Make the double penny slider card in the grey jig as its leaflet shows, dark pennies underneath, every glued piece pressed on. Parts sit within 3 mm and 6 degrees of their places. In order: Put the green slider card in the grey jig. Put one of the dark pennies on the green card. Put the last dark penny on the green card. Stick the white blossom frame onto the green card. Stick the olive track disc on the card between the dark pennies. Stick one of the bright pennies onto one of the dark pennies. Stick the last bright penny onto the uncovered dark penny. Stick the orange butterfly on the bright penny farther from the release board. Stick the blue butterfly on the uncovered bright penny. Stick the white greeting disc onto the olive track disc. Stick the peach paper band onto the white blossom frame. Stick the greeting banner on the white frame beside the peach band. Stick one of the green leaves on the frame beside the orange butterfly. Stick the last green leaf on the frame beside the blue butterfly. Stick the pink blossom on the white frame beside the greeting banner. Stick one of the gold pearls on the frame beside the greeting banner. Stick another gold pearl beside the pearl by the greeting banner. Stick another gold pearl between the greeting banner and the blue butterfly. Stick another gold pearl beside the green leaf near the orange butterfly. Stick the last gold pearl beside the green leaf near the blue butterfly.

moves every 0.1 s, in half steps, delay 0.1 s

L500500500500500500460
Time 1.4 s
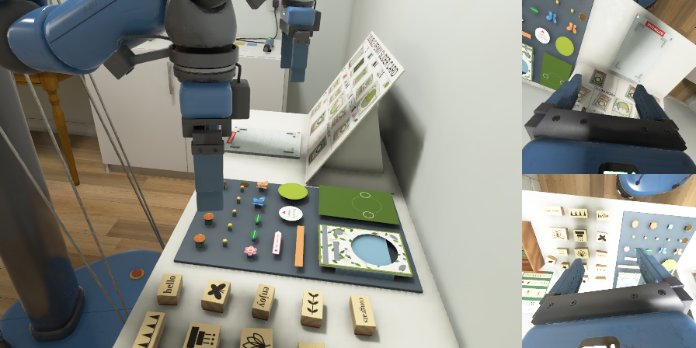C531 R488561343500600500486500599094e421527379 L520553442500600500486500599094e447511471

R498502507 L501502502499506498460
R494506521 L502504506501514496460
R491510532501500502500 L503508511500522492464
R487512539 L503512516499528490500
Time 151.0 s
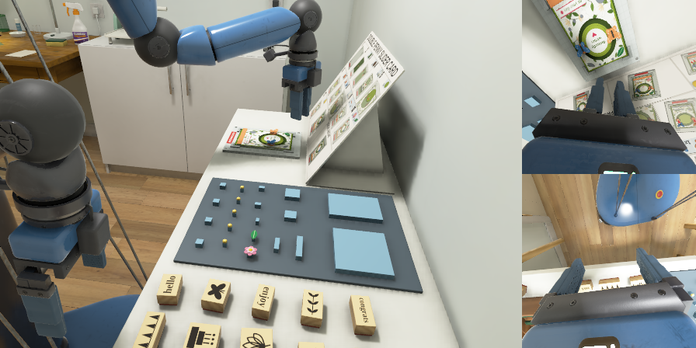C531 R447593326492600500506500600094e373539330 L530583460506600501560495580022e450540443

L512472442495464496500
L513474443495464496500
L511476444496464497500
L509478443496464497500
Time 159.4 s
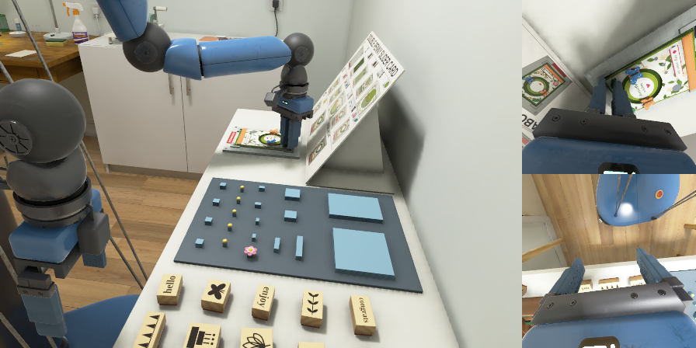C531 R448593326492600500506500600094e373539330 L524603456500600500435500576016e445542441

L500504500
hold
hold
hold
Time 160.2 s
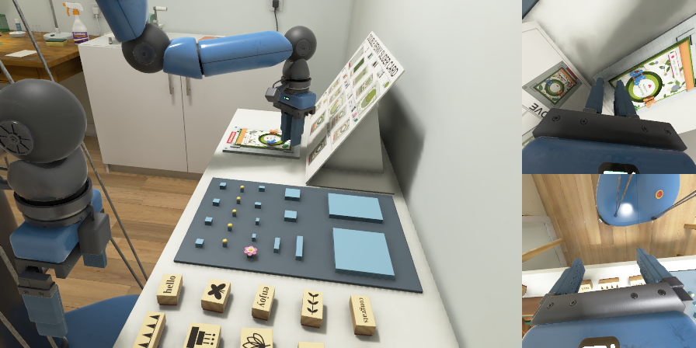C531 R448593326491600500506500600094e373539330 L523596449500600500436500577032e443543439

L481470404500508500500
L480482398498510501500
L479490396498510501500
L481492395500510500500
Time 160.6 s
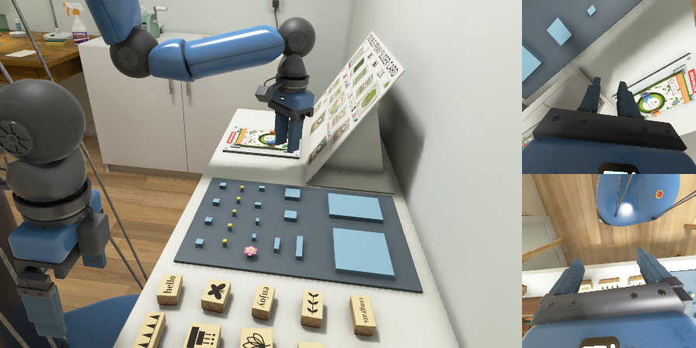C531 R448593326492600500506500600094e373539330 L518591427500600500442500581032e440544434

L481496395500512500500
L481498395498512501500
L478502394498512501500
L478504394498512501500
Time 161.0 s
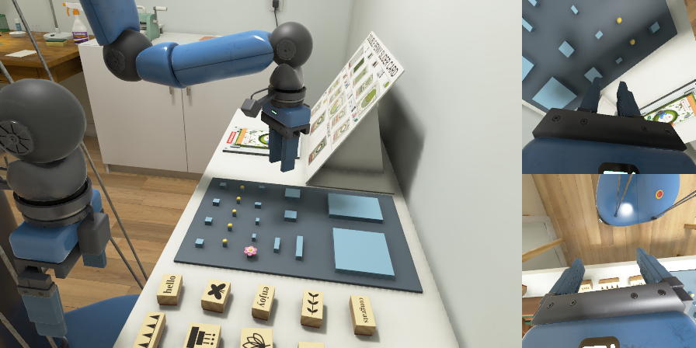C531 R448593326492600500506500600094e373539330 L514591403500600500449500586032e439544428

L477508397498510501500
L477510397500510500500
L475510398499510498500
L474512399497510499500
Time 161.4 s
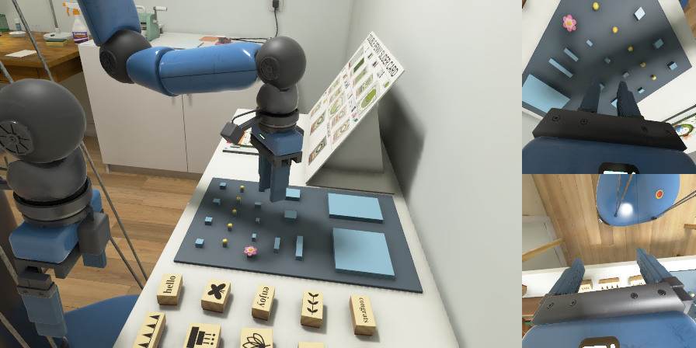C531 R448593326492600500506500600094e373539330 L508593380500600501456499590032e440542421

L477518406498508501500
L478522416498506501500
L483526439498504501500
L489528463
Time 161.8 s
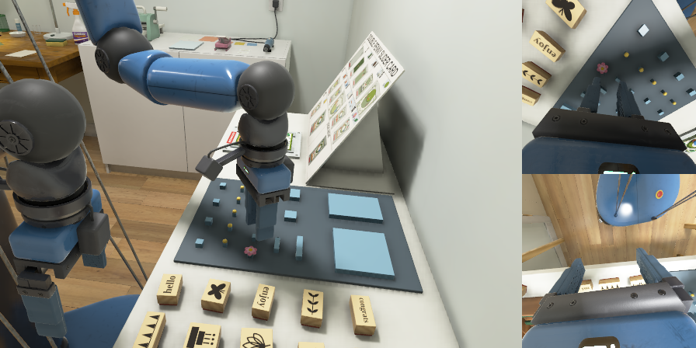C531 R448593326492600500506500600094e373539330 L504598362500600500461500592032e443540413

L496524484
L500518496
L502514499
L501510502
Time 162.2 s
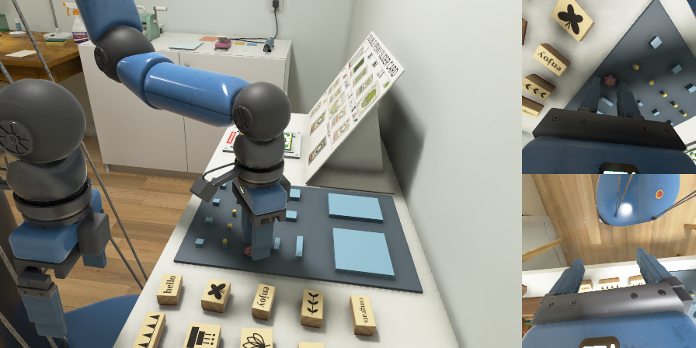C531 R448593326492600500506500600094e373539330 L503602360500600500461500592032e443539412

hold
hold
hold
L500500500500502500481
hold
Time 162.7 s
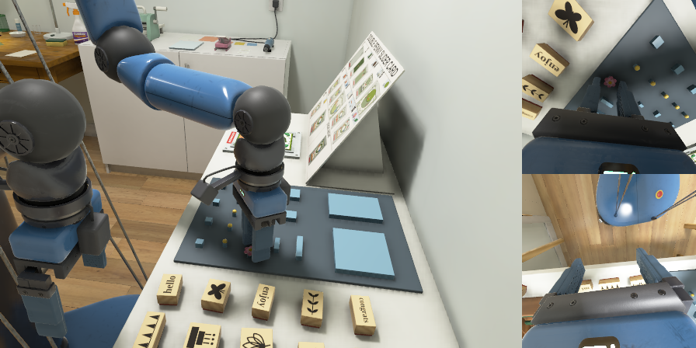C531 R448593326492600501506500600094e373539330 L503603360500600500461500592032e443539412

hold
hold
hold
hold
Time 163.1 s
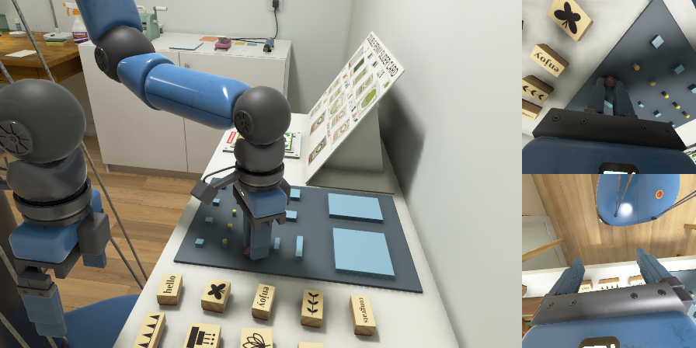C531 R448593326492600500506500600094e373539330 L503603360500600500462500592019e443539412

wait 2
L499476512
L499454528
L496452556
L494462582
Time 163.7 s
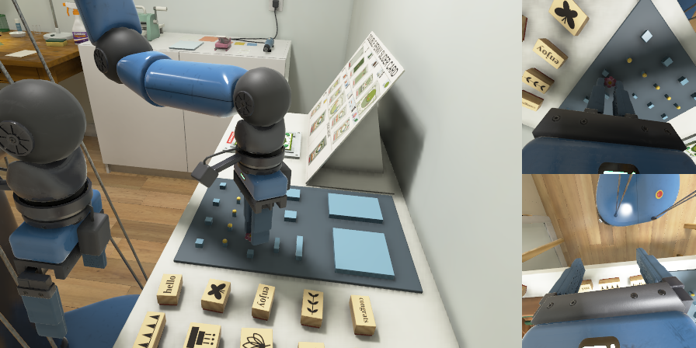C531 R448593326492600501506500600094e373539330 L503595366500600499462500592019e441541416

L495472598
L496482604
L497488606
L497490606
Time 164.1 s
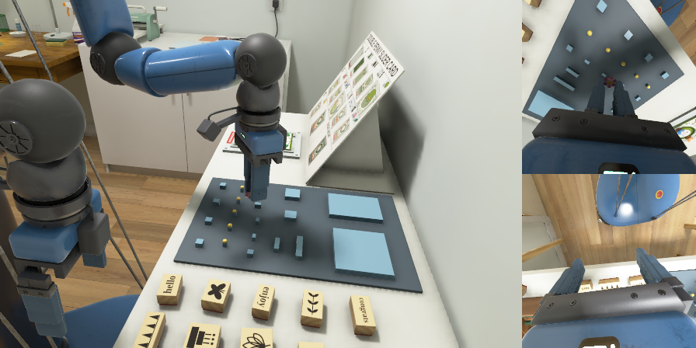C531 R448593326492600501506500600094e373539330 L502590388500600499462501592019e433545427

L495492607
L497494606
L498498607
L500500606
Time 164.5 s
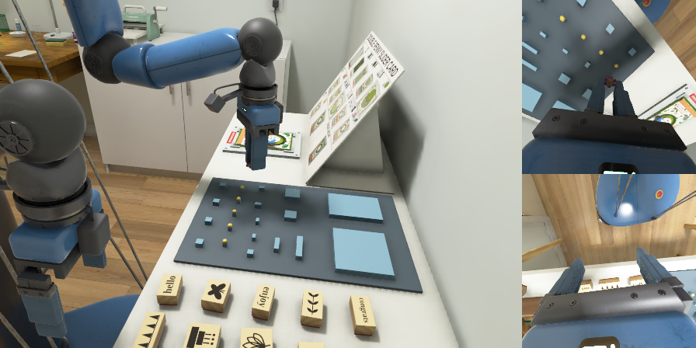C531 R447593326492600501506500600094e373539330 L502589412500600499462501592019e427546433

L500504606
L500506606
L500508606
L500510606
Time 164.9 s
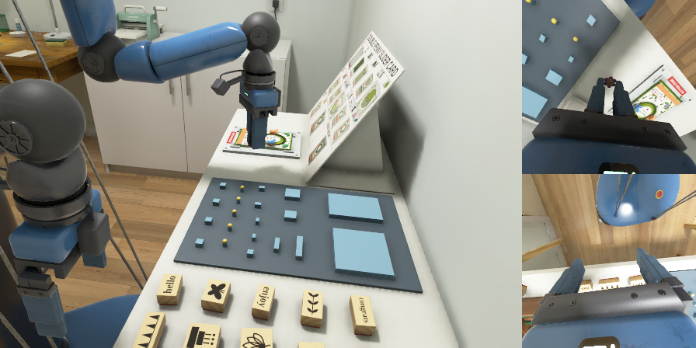C531 R448593326492600501506500600094e373539330 L502590435500600499462501592019e424546436

L500512606
L500512606
L499516605
L498518603
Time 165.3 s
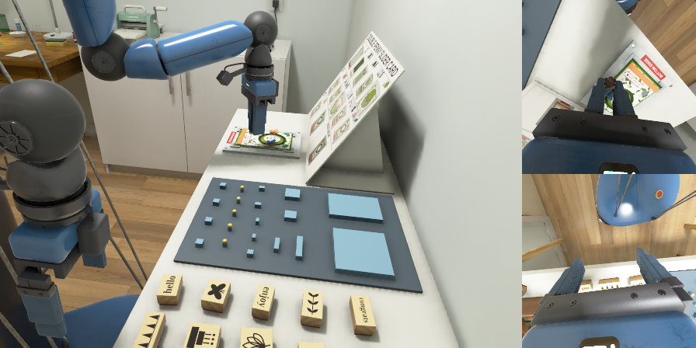C531 R448593326492600501506500600094e373539330 L502593458500600499462501592019e426546438

L499522596
L499524584
L499528562
L500530538
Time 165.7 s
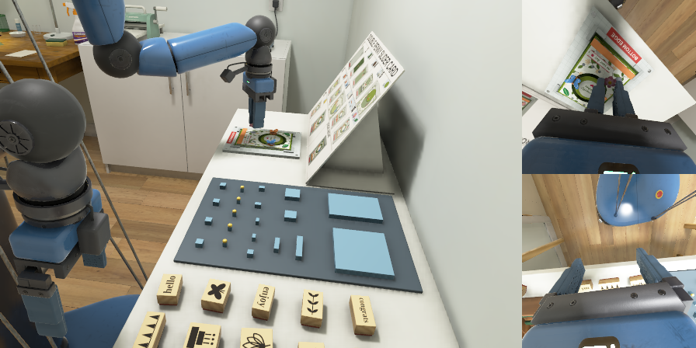C531 R448593326492600501506500600094e373539330 L502598476500600499462500592019e430546442

L499526516
L500520504
L500514500
L500508500
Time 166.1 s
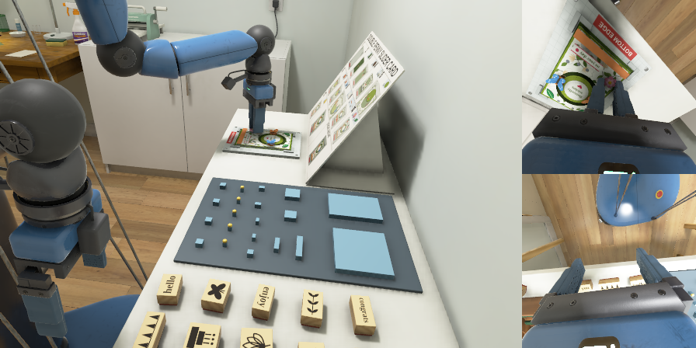C531 R448593326492600501506500600094e373539330 L502603478500600500462500592019e430545443

hold
L500502500
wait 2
L500500500500500500510
L500500500500500500505
hold
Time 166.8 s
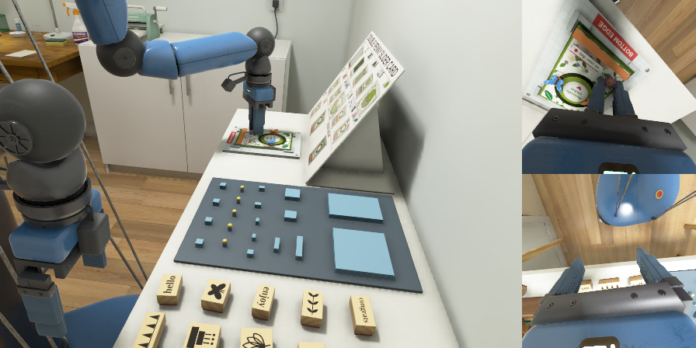C531 R448593326492600500506500600094e373539330 L502604478500600500462500592019e430545443

hold
hold
L500492500
L501486497
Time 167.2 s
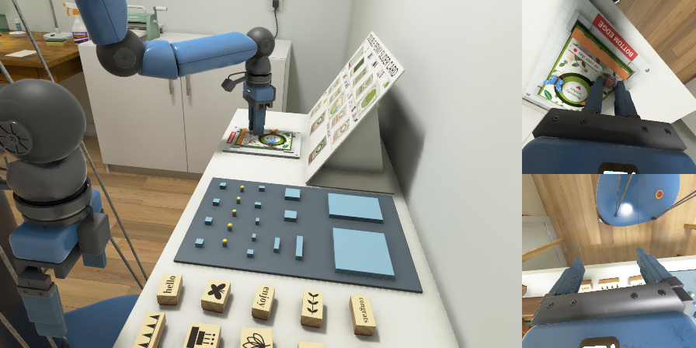C531 R448593326492600500506500600094e373539330 L502603478500600500462500592024e430545443

L505490484
L510498472
L508504480
L503506494
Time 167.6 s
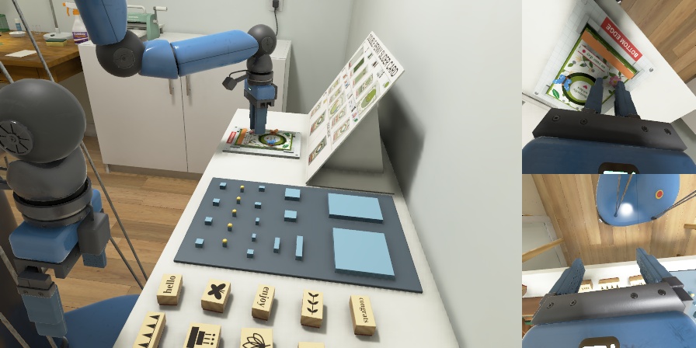C531 R448593326492600500506500600094e373539330 L503602474500600500462500592024e430545442

L500504500
hold
hold
L499482489500500500495
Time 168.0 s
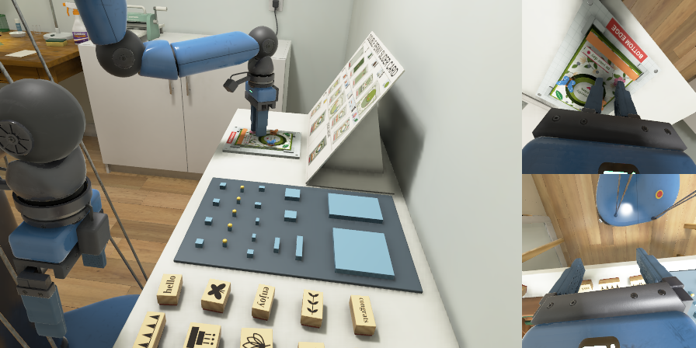C531 R447593326492600500506500600094e373539330 L503603474500600500462500592024e430545442

L498460474498502501500
L495456448498506501500
L494464424500510500500
L493474409501514502500
